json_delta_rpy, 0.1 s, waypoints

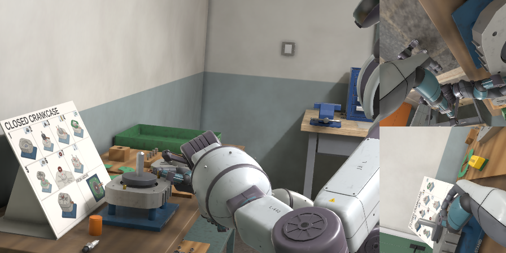R 698 3 963, 65 73 23, 76 -64 -11, 0, tips 25 46 134, 28 67 135, 9 56 78. L 518 40 935, -5 -99 -16, 17 -17 97, 119, tips 21 14 152, 30 -130 154, 6 -130 154. Base. Camera 272 1553 1380, 21 -96 -17, -97 -23 7

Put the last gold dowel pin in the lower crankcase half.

{"right": {"position": {"x": -0.1, "y": 0.0, "z": -1.9}, "grip": 0.01, "thumb": {"thumb_x": 0.2, "thumb_y": 2.6, "thumb_z": -0.7}, "index": {"index_x": 0.7, "index_y": -4.3, "index_z": -2.8}, "middle": {"middle_x": 0.0, "middle_y": 0.0, "middle_z": -0.1}}, "left": {"position": {"x": 0.1, "y": 0.7, "z": 1.1}, "thumb": {"thumb_x": -0.1, "thumb_y": 0.0, "thumb_z": 0.0}, "index": {"index_x": 0.0, "index_y": 0.1, "index_z": 0.0}, "middle": {"middle_x": 0.0, "middle_y": 0.1, "middle_z": 0.0}}, "base": {"forward": 1.0, "left": 0.0, "turn_left": 0.0}}
